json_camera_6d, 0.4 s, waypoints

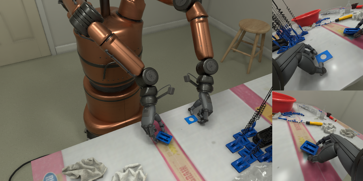R 86 163 807, 48 81 35, -49 58 -65, 29, tips 13 10 105, 13 67 105, 5 37 61, -8 34 55. L 236 116 890, -48 79 39, -43 -60 67, 20, tips 14 -17 90, 14 -63 90, 5 -37 60, -8 -34 53. Camera 678, 0 -75 -67
{"right": {"position": [0.086, 0.163, 0.807], "rotation": [0.726, -0.140, -0.673, -0.493, 0.575, -0.652], "gripper": 0.029, "thumb": [0.013, 0.010, 0.105], "index": [0.013, 0.067, 0.105], "middle": [0.005, 0.037, 0.061], "ring": [-0.008, 0.034, 0.055]}, "left": {"position": [0.236, 0.116, 0.890], "rotation": [-0.766, -0.151, -0.625, -0.432, -0.599, 0.674], "gripper": 0.020, "thumb": [0.014, -0.017, 0.090], "index": [0.014, -0.063, 0.090], "middle": [0.005, -0.037, 0.060], "ring": [-0.008, -0.034, 0.053]}}

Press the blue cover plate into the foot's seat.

{"right": {"position": [0.086, 0.163, 0.807], "rotation": [0.726, -0.140, -0.673, -0.493, 0.575, -0.652], "gripper": 0.008, "thumb": [0.013, 0.016, 0.104], "index": [0.013, 0.058, 0.105], "middle": [0.005, 0.037, 0.062], "ring": [-0.008, 0.034, 0.055]}, "left": {"position": [0.236, 0.116, 0.890], "rotation": [-0.766, -0.151, -0.624, -0.431, -0.599, 0.675], "gripper": 0.015, "thumb": [0.014, -0.020, 0.090], "index": [0.014, -0.059, 0.090], "middle": [0.005, -0.037, 0.056], "ring": [-0.008, -0.034, 0.050]}}
